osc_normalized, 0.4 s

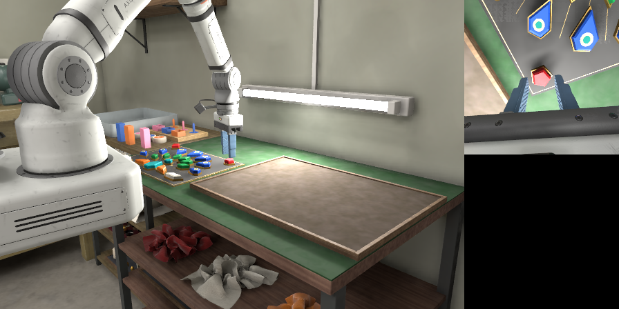R 561 229 45, 0 0 -100, 14 99 0, 38. Base. Camera -53 -733 355, 53 81 -27, 83 -55 -3

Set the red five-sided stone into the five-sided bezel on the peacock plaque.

[-0.214, -0.024, 0.477, 0.002, -0.003, -0.001, -0.41, 0.000, 0.000, 0.000]
